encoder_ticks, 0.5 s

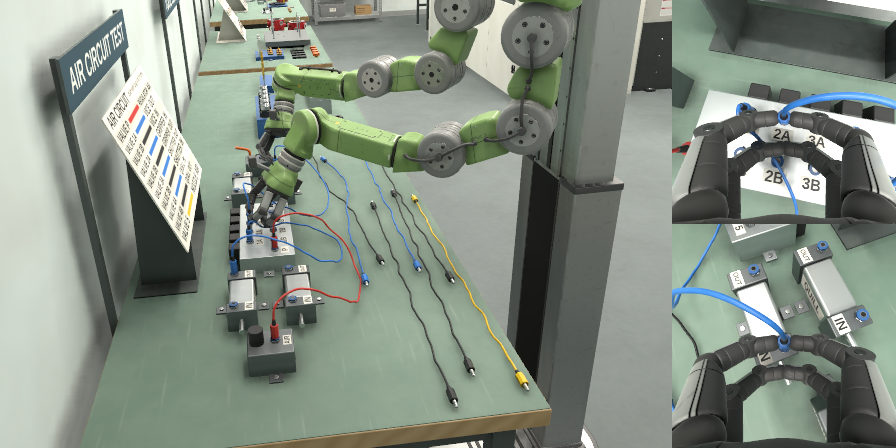R joints 41 20 48 22 77 -125 28, 537 -414 62, 21 53 -82, 93 -37 0, 7, tips 19 -11 130, 18 12 130, -18 5 131, -18 -5 131. L joints -34 1 52 47 2 -88 159, 614 -43 69, 57 8 -82, 14 -99 0, 7, tips 18 11 131, 18 -12 132, -18 -5 130, -18 5 131. Torso joints 761. Base. Camera 613 1318 709, -12 -89 -44, -99 15 -4
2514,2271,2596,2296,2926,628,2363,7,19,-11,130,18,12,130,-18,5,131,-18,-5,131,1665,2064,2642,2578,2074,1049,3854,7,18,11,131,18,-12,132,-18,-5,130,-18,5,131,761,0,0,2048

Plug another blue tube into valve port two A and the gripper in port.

2513,2273,2593,2296,2925,629,2362,0,18,6,117,21,-16,109,-18,-22,108,-18,22,108,1667,2070,2625,2569,2064,1072,3852,0,18,0,125,18,6,121,-18,9,121,-18,-10,120,761,0,0,2048
